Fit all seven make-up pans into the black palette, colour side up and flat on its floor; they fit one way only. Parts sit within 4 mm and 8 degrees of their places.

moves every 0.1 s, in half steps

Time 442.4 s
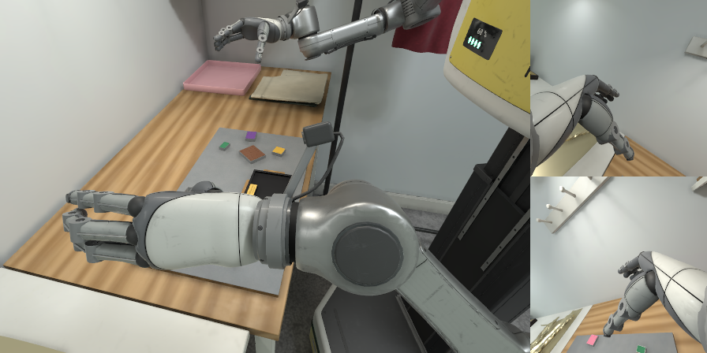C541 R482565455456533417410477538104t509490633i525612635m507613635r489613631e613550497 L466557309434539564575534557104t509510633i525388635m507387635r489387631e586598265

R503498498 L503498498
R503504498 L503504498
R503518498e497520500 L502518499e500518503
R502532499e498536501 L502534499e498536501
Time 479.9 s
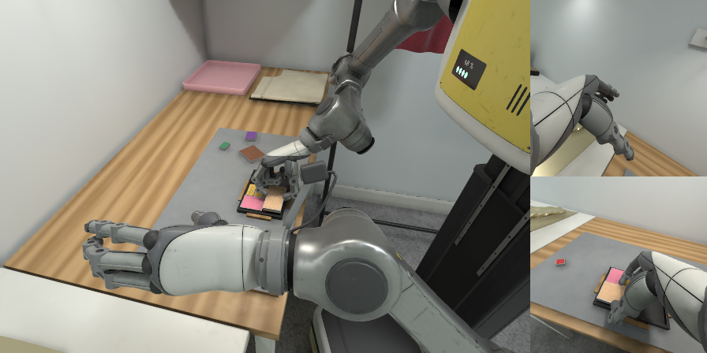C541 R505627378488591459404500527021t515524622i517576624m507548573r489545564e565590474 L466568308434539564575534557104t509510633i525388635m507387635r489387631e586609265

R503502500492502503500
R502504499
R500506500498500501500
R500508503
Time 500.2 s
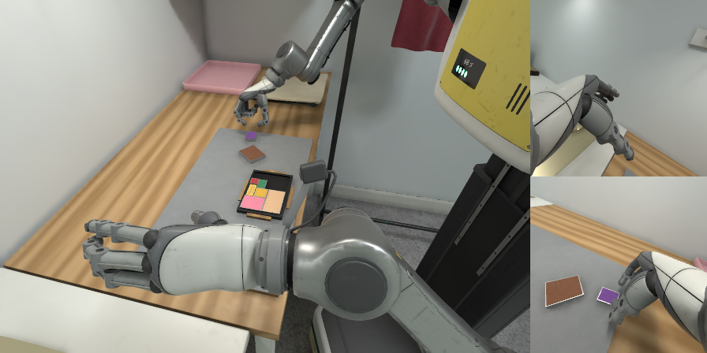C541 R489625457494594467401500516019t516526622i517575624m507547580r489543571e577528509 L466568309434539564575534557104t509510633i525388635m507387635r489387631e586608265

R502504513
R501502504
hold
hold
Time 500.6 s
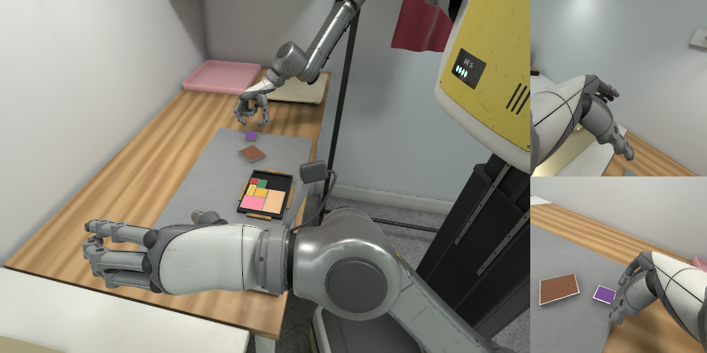C541 R489626459494594467401499516019t516526622i517575624m507547580r489543571e578529509 L466568309434539564575534557104t509510633i525388635m507387635r489387631e586608265

hold
hold
hold
hold
R502502489500498500500
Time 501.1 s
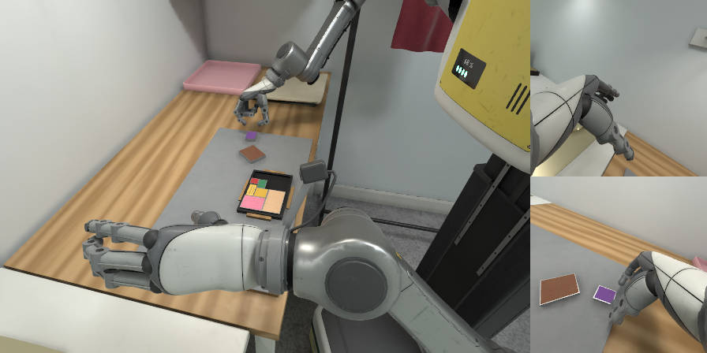C541 R489626458494594467401499516019t516526622i517575624m507547580r489543571e578529509 L466568309434539564575534557104t509510633i525388635m507387635r489387631e586608265

R499508478
R498514474
R500518476500498497500
R499516481
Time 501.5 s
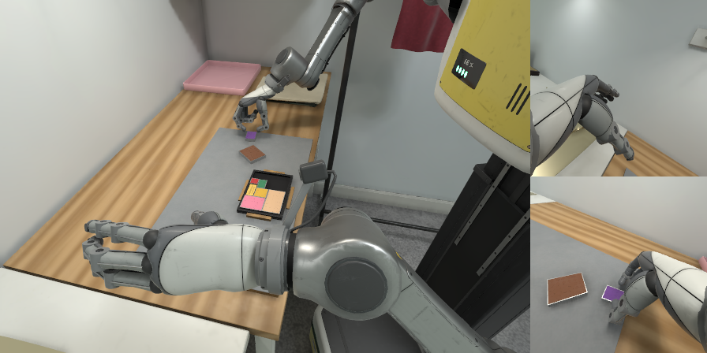C541 R488629454496594467401500515019t516526622i517575624m507547580r489543571e576533508 L466568309434539564575534557104t509510633i525388635m507387635r489387631e586608265

R501512487
R504508492
R502504496
hold
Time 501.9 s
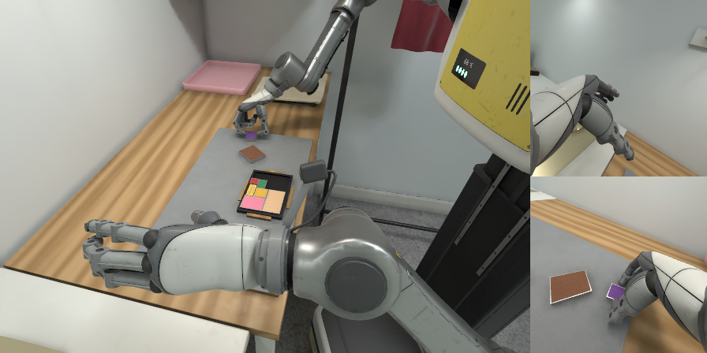C541 R488632452496594467401501515019t516526622i517575624m507547580r489543571e575536507 L466568309434539564575534557104t509510633i525388635m507387635r489387631e586608265

hold
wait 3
Rt501504500i501496500
Rt501505500i501494500
Rt501505500
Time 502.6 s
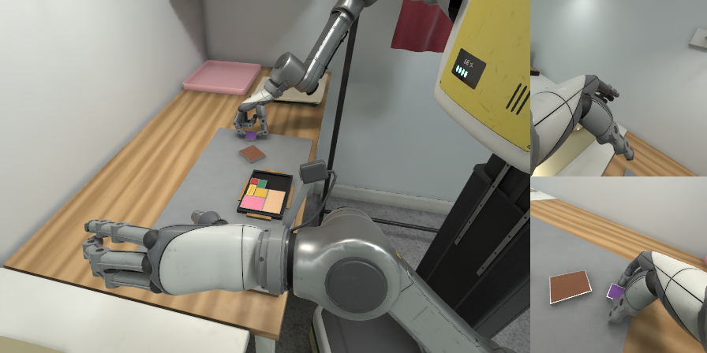C541 R488632452496594467401501515014t516529622i518572624m507547580r489543571e575536507 L466568309434539564575534557104t509510633i525388635m507387635r489387631e586608265

Rt501505500i500495500
Rt500503499i500497499
Rt501506498i501495498m500500498r500500497
R503492498m500500496
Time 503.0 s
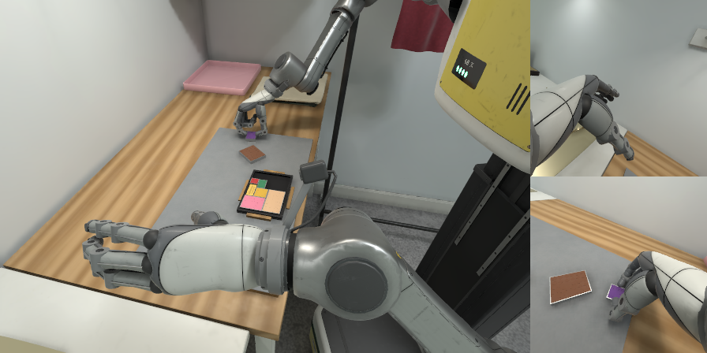C541 R488632452496594467401501515013t516530623i518571624m507547579r489543570e575536507 L466568309434539564575534557104t509510633i525388635m507387635r489387631e586608265

R503482498t501508498i501493497r500500497
R503472490501492502500t501508498i501492497m500500497r500500497
R504468482501480502500t501508498i501493497m500500497r500500497
R505474466500464500500t501506498i501495498m500500497r500500497
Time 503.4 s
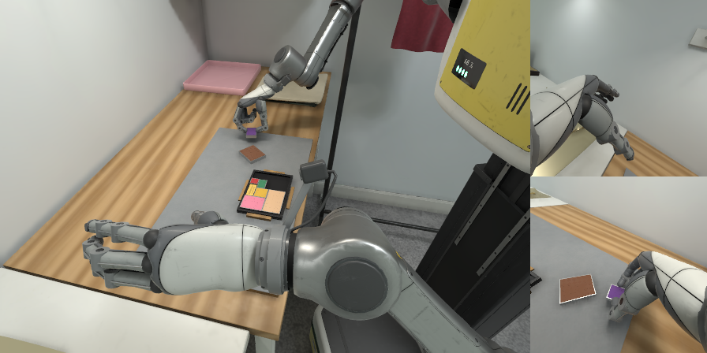C541 R489626449499595467400500504013t516530623i518571624m507547574r489543566e574531508 L466568309434539564575534557104t509510633i525388635m507387635r489387631e586608265

R507482455499450498500i500495498m500500497r500501497
R509490447499442498500t500505499
R509494441500440500500t501506499r500501499
R510494436500438500500i501493498r500501499
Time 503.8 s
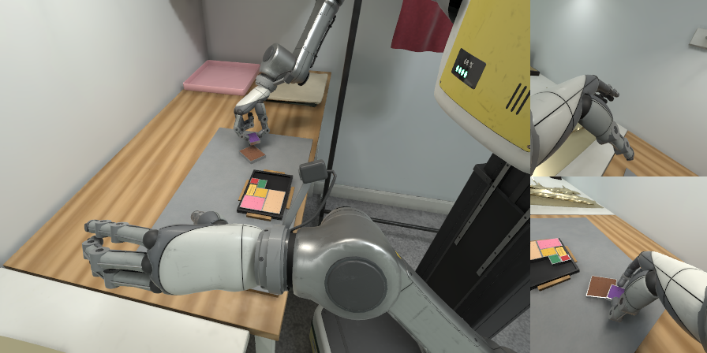C541 R491625437513595470408500461013t516530623i518571624m507547572r489545563e562525506 L466568309434539564575534557104t509510633i525388635m507387635r489387631e586608265

R511494433500438500500t500507498i501493497m500501498
R512494427500438500500t501508498i502492497r500501498e398476465
R512496425499438498500t501509498i502491497m500501497r500501498e401484458
R514500423500438497500t500509498
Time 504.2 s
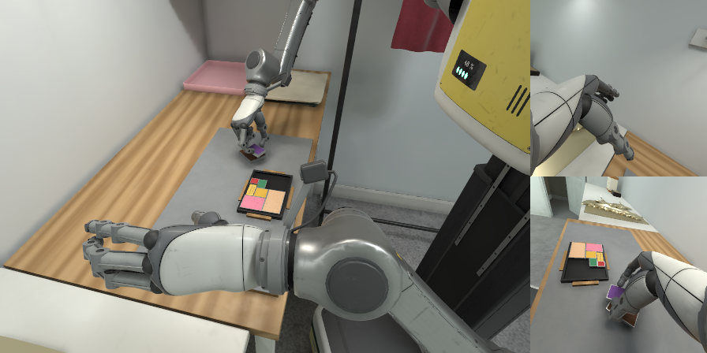C541 R494625422525595479435500424013t516530623i519570624m507548569r489546561e542519499 L466568309434539564575534557104t509510633i525388635m507387635r489387631e586609265

R514498421502438499500t501508497r500501499
R515500422502446499500t501508497m500500499
R515498428502454499500
R512500445502466499500
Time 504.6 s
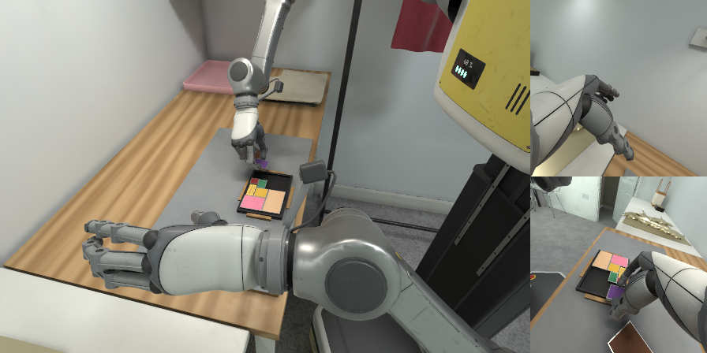C541 R497625406531595490468501405014t516530623i519570625m507548568r489547561e524519488 L466568308434539564575534557104t509510633i525388635m507387635r489387631e586608265

R508504463502482499500
R506506478499492498500t501507498i501493497
R506506491t500505499i500495498m500500501
R503504498500500500500m500499503r500499502
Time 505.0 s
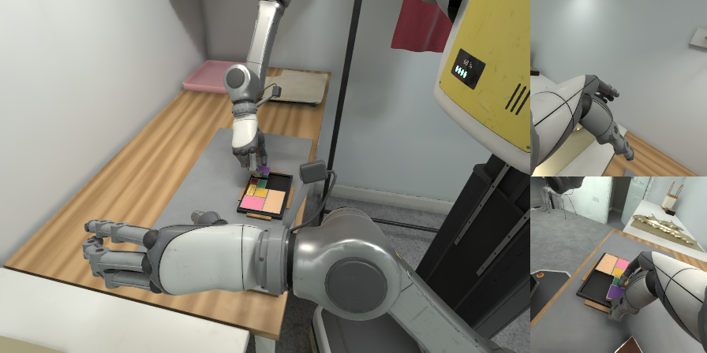C541 R498627403532594492474501404014t516530623i518571625m507548568r489547561e519520484 L466568309434539564575534557104t509510633i525388635m507387635r489387631e586608265

Rm500499504r500498503
hold
Rm500500502r500499502
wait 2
R502500499499500498500
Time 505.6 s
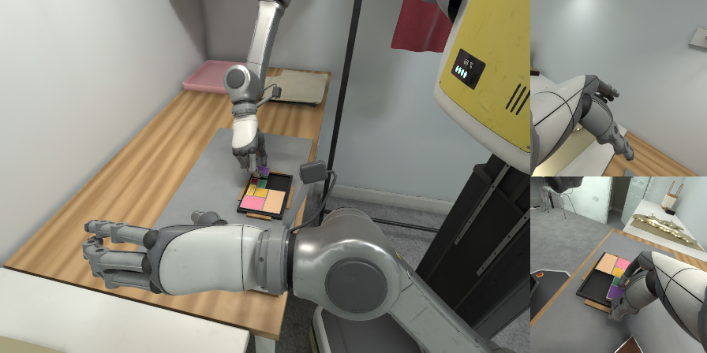C541 R498627403532594492474501404013t516530623i518571624m507548572r489545564e519520483 L466568309434539564575534557104t509510633i525388635m507387635r489387631e586608265

R500500497496502495500
R499500498494502492500
R500502500493502490500
R502504499494502492500
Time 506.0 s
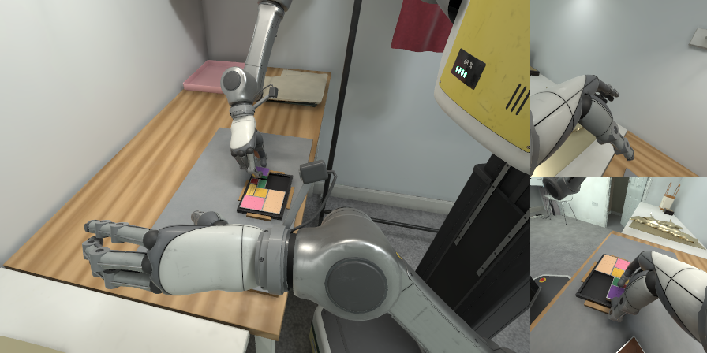C541 R497627402537592488472498404013t516530623i518571624m507548572r489545564e519523484 L466568309434539564575534557104t509510633i525388635m507387635r489387631e586608265

R502504499
R503504498
R503504498
R502502496
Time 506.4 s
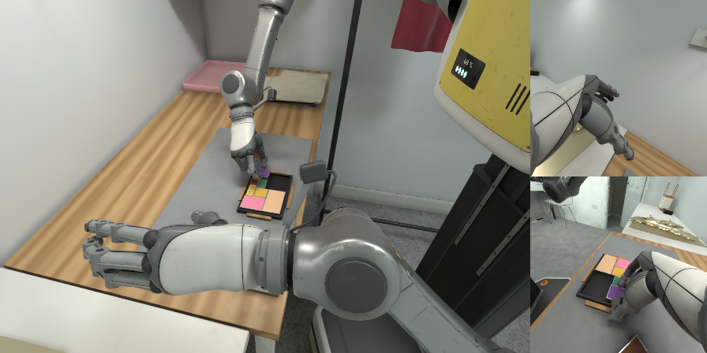C541 R498629402539591487472498404013t516530623i518571624m507548572r489545564e519525483 L466568309434539564575534557104t509510633i525388635m507387635r489387631e586608265

R502502496
R502504499
R500504500
R498502501
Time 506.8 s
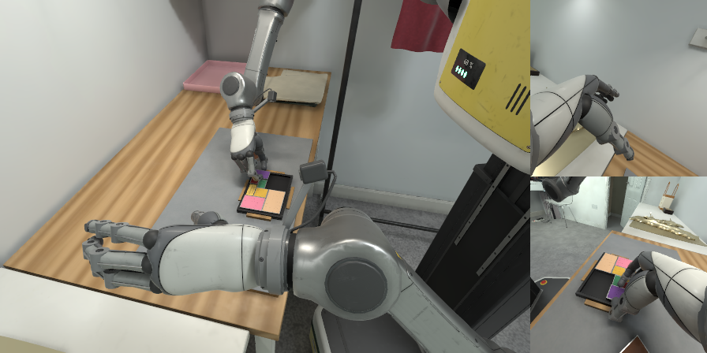C541 R497630402539591487472498404013t516530623i518571624m507548572r489545564e519526483 L466568309434539564575534557104t509510633i525388635m507387635r489387631e586608265

R500500500
hold
Rt500505498m500500501
Rt500505498
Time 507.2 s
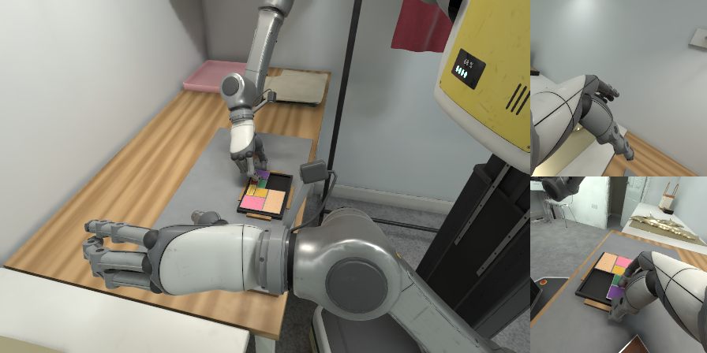C541 R497630402539591487472498404013t516530623i518571624m507547573r489545564e519526483 L466568309434539564575534557104t509510633i525388635m507387635r489387631e586608265

Rt500505499
Rt500505499r500500501
hold
hold
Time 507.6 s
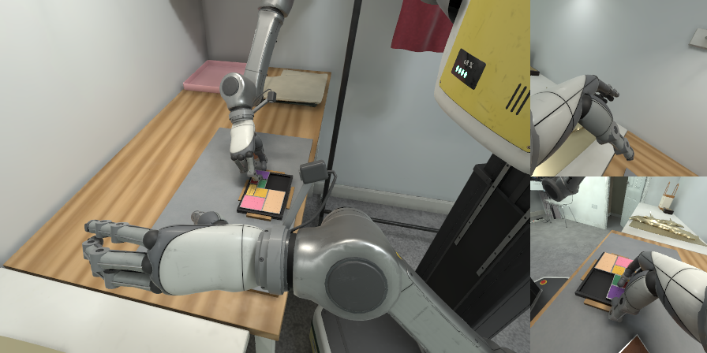C541 R497630402539591487472498404013t516530623i518571624m507548573r489545565e519526483 L466568309434539564575534557104t509510633i525388635m507387635r489387631e586608265

R502496499t500502499i500498499
Rt500500501i500499500r500500499
R502492499t500499500i500501500
R501486502t500499500
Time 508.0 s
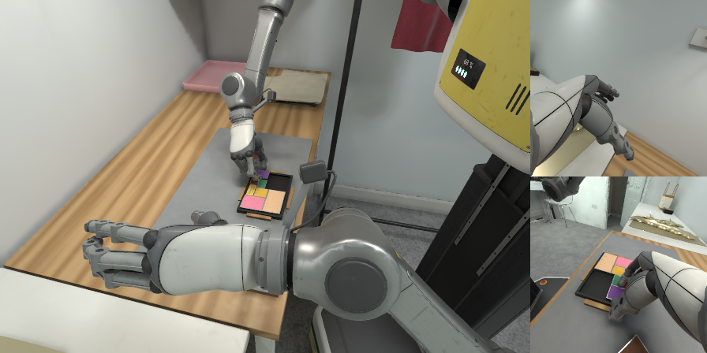C541 R497629402538591487472498404014t516529623i518570624m507548573r489545565e519525483 L466568309434539564575534557104t509510633i525388635m507387635r489387631e586608265

R500476507501506502500t500498500i500503500m500500501r500500501
R497470517501516502500t499496499i499505499m500500504r500499504
R493474535502530503500t499493499i499507499m500500505r500499505
R487486554504544505500t499491499i499509499m500500504r500499504
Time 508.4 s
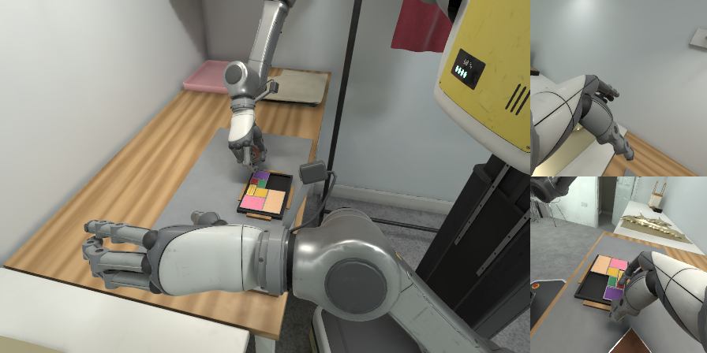C541 R495624407535592483460499408021t515525622i517576624m507547577r489544568e525520488 L466568309434539564575534557104t509510633i525388635m507387635r489387631e586608265

R483494572504552505500t498491502i499509502m500500503r500500503
R477496581505556504500t499495502
R477500581505552504500
R480502571505542504500
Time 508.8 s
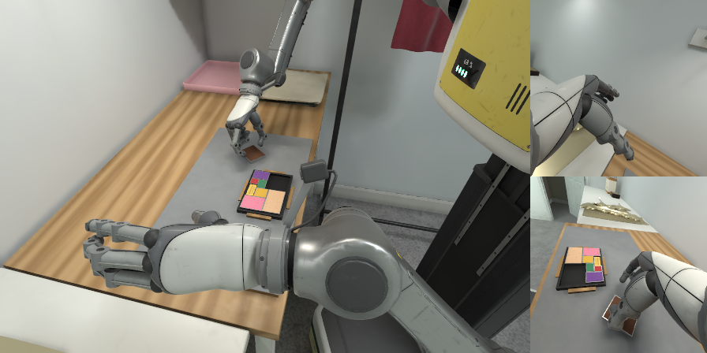C541 R490624423524594474427500431033t514517624i516585626m507547580r489544571e541519499 L466568309434539564575534557104t509510633i525388635m507387635r489387631e586608265

R484504556505530504500
R489504540502522503500
R495506524501512502500
R498506511
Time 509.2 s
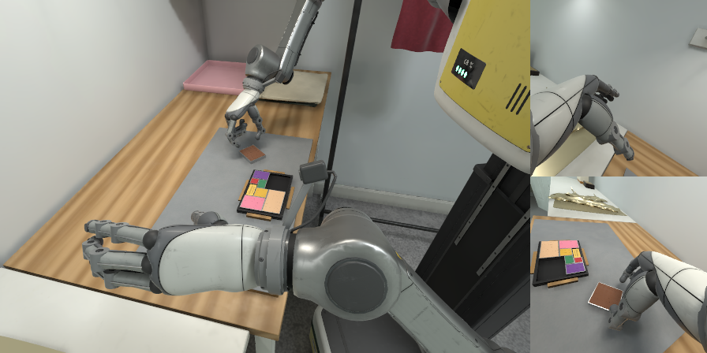C541 R487625433518594473417500445033t514517624i516585626m507547580r489544571e548520502 L466568309434539564575534557104t509510633i525388635m507387635r489387631e586608265

hold
hold
hold
hold
hold
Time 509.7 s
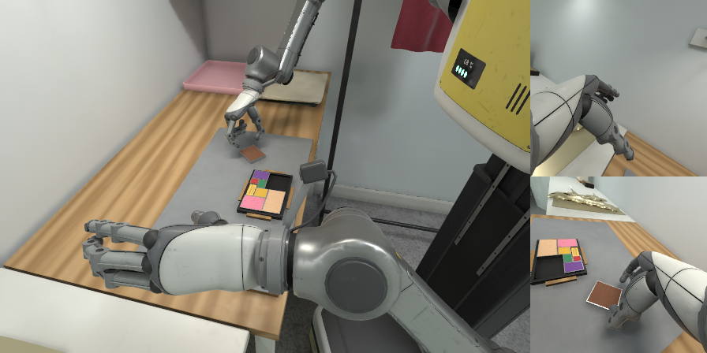C541 R487625433518594473417500445033t514517624i516585626m507547580r489544571e549521502 L466568309434539564575534557104t509510633i525388635m507387635r489387631e586608265

R507504493
R513510483
R516514478
R518518480500498500500
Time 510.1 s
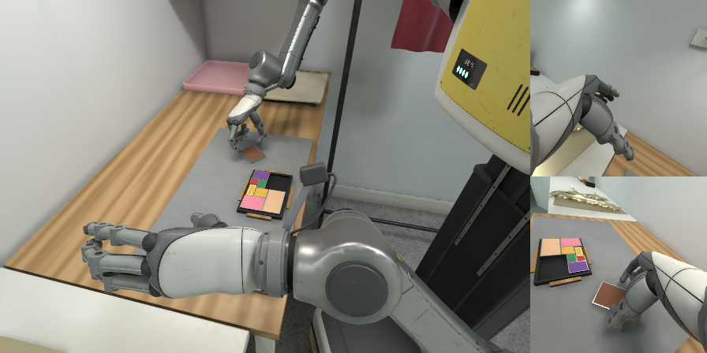C541 R489628430518595473417500445033t514517624i516585626m507547580r489544571e549523502 L466569308434538564575534557104t509510633i525388635m507387635r489387631e587608265

R515520487
R510518493
R506514498
R502500506
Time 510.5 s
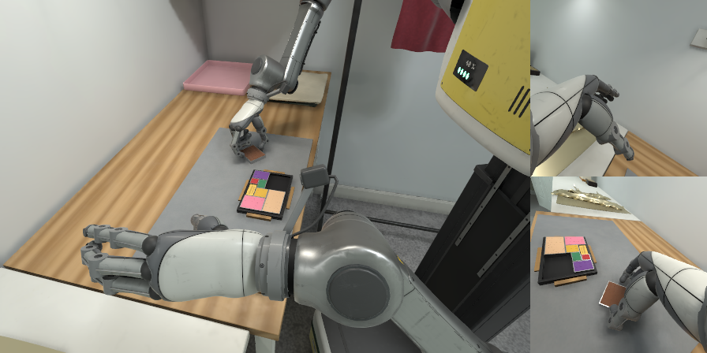C541 R490630427518595473417500444033t514517624i516585626m507547580r489544571e549527502 L466569307434538564575534557104t509510633i525388635m507387635r489387631e587608265

hold
L503498508
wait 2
R502500506
R501500509 B500501500
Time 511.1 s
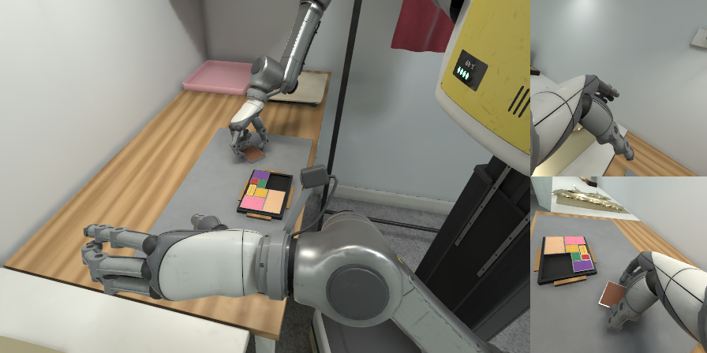C541 R490630428518595473417500444033t514517624i516585626m507547580r489544571e549527502 L466569307434538564575534557104t509510633i525388635m507387635r489387631e587609265

R502500506 B500500500
hold
hold
hold
hold
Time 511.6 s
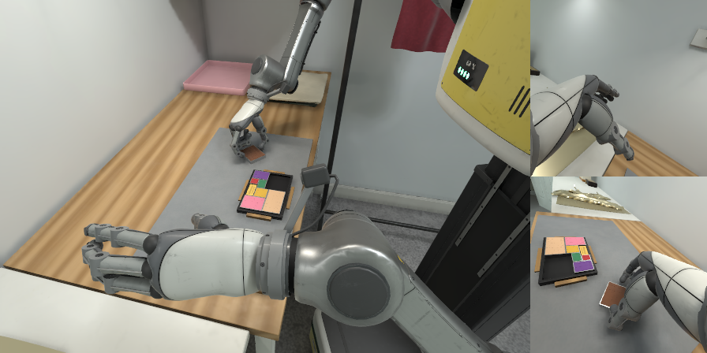C541 R490630427519595473417500444033t514517624i516585626m507547580r489544571e549527502 L466569308434538564575534557104t509510633i525388635m507387635r489387631e586609265

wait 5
R501500504
hold
hold
R500502507
hold
R501502504
hold
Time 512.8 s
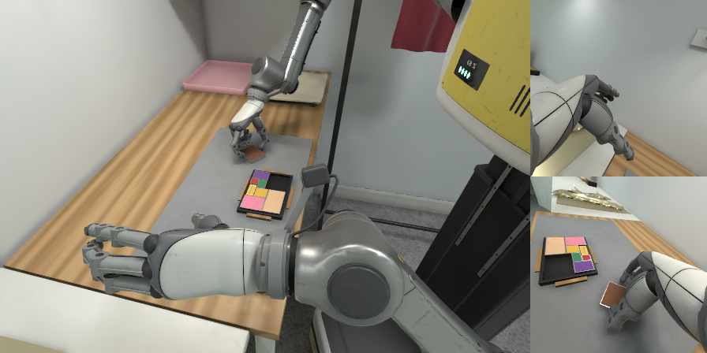C541 R490630427518595473417500444033t514517624i516585626m507547580r489544571e548527502 L466569308434538564575534557104t509510633i525388635m507387635r489387631e586608265

hold
hold
hold
hold
R501502504
hold
R501500504
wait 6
R497496502
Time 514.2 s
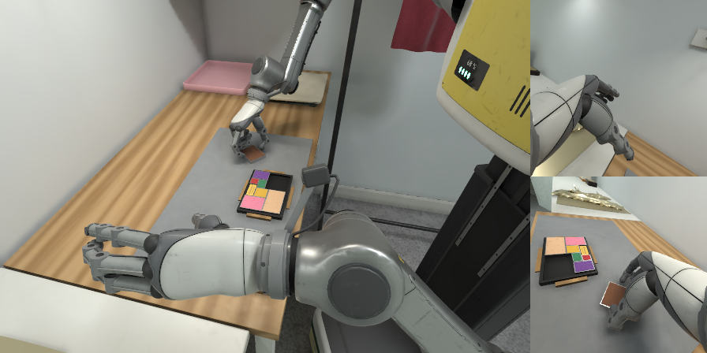C541 R490630427519595473417500444033t514517624i516585626m507547580r489544571e548527501 L467569308434538564575534557104t509510633i525388635m507387635r489387631e586609265

R490490497
R479486488
R499502506
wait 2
R498502504
hold
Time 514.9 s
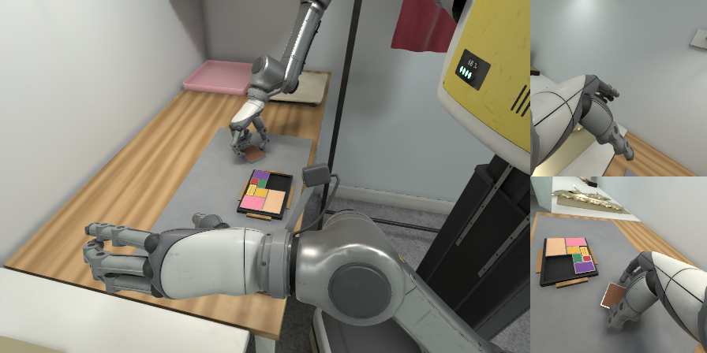C541 R490630427518595473417500444033t514517624i516585626m507547580r489544571e548526501 L467568308434538564575534557104t509510633i525388635m507387635r489387631e586608265

R492500496
R477496475
R461492456
R496502505
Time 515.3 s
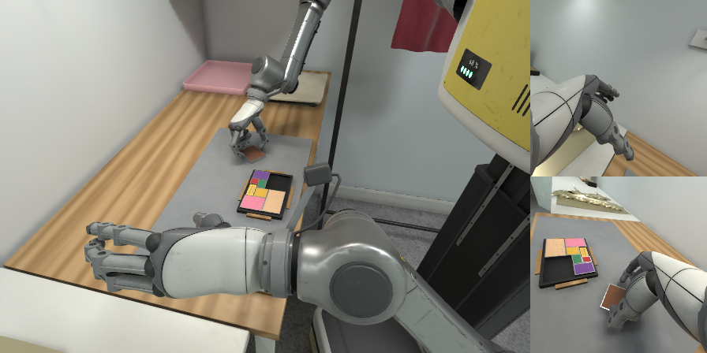C541 R490629426518595473417500444033t514517624i516585626m507547580r489544571e547527501 L467568308434538564575534557104t509510633i525388635m507387635r489387631e586608265

hold
hold
hold
hold
R477498475
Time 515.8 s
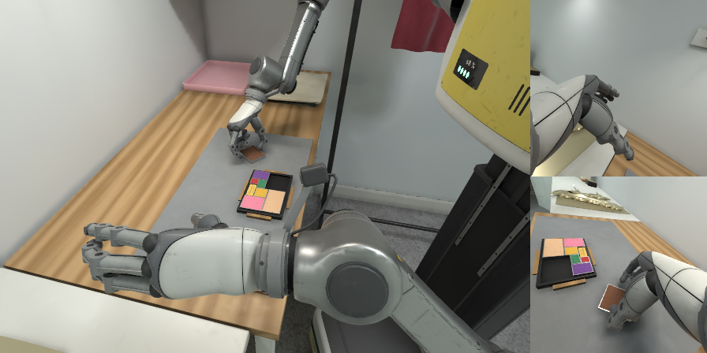C541 R489630426519595473417500444033t514517624i516585626m507547580r489544571e547526501 L466569308434539564575534557104t509510633i525388635m507387635r489387631e586608265

R502498503
hold
hold
hold
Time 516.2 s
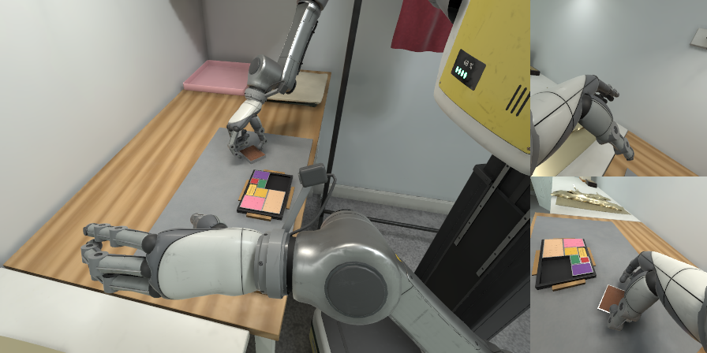C541 R489629426519595473417500444033t514517624i516585626m507547580r489544571e547526501 L466569308434539564575534557104t509510633i525388635m507387635r489387631e587608265

hold
R484494474
R463488445
R452484433
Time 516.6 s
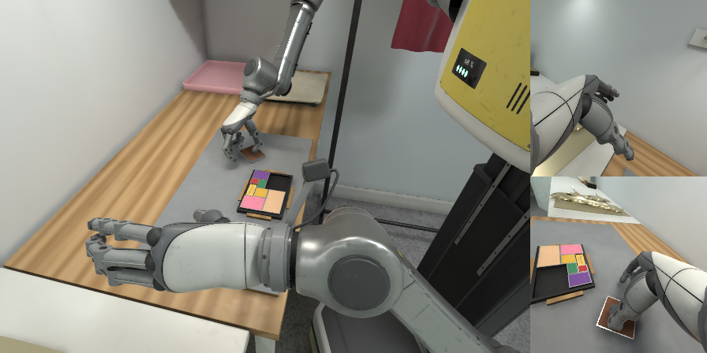C541 R484628419518594473417500444033t514517624i516585626m507547580r489544571e541526498 L467568309434539564575534557104t509510633i525388635m507387635r489387631e587609265

R456484436
R469486451
R483490470
R493494487
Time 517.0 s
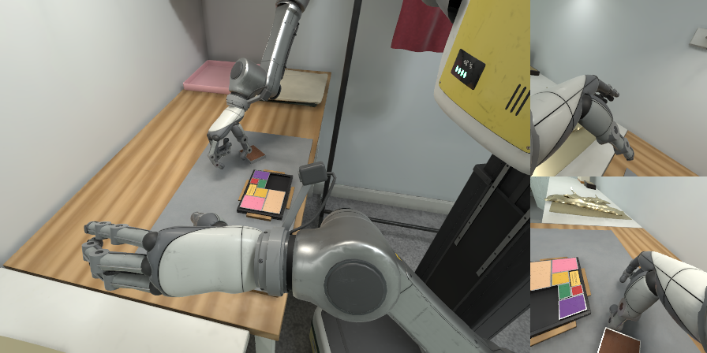C541 R477626410519594473417500444033t514517624i516585626m507547580r489544571e531525493 L466569308434539564575534557104t509510633i525388635m507387635r489387631e587608265

hold
hold
hold
hold
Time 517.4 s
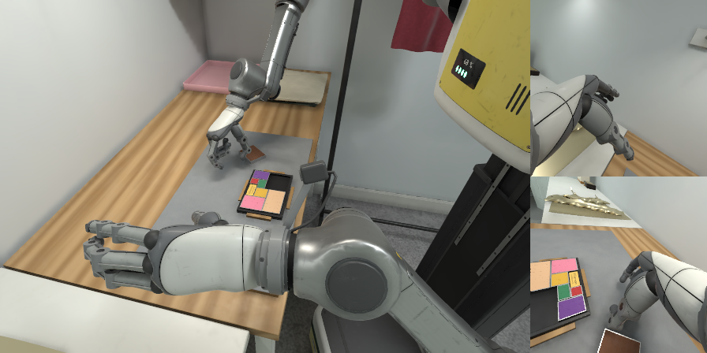C541 R477626410519594473417500444033t514517624i516585626m507547580r489544571e531526492 L466569309434539564575534557104t509510633i525388635m507387635r489387631e587608265

R503496498
hold
hold
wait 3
R502498496
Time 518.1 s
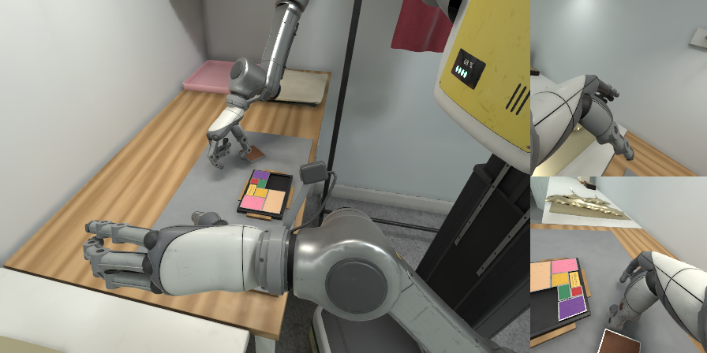C541 R477626410518595473417500444033t514517624i516585626m507547580r489544571e531525492 L466569309434539564575534557104t509510633i525388635m507387635r489387631e587608265

hold
hold
R502498499
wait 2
R502498503 B500502501
R501498509 B500504501
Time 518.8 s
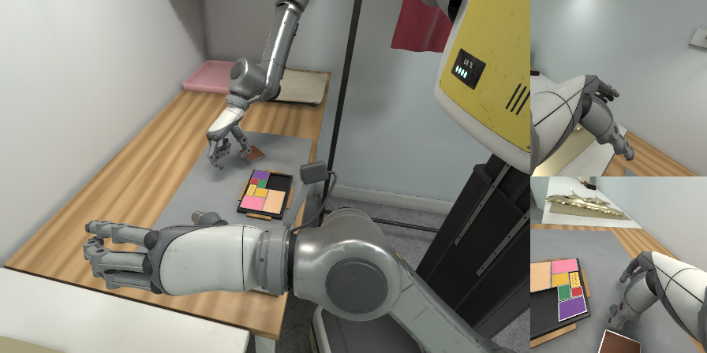C541 R477626410519594473417500444033t514517624i516585626m507547580r489544571e531526492 L466569308434539564575534557104t509510633i525388635m507387635r489387631e587608265

R500498510 B500506500
R499498513 B500508500
R500498517 B500510500
R499498523 B500512500
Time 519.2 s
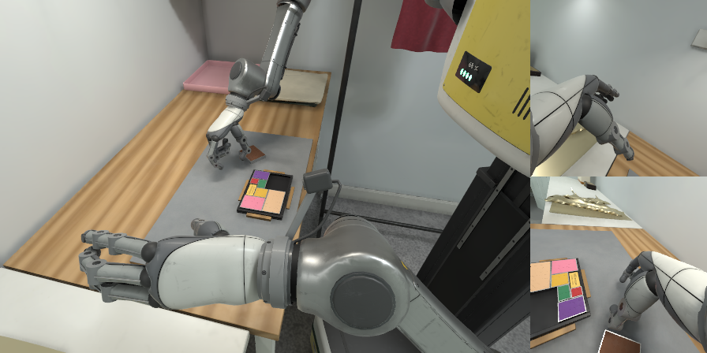C541 R477626410519594473417500444033t514517624i516585626m507547580r489544571e532525490 L467569305434539564575534557104t509510633i525388635m507387635r489387631e587608261

R499498526 B500513500
R499498526 B500514500
R500498527 B500515500
R498498528 B500515499
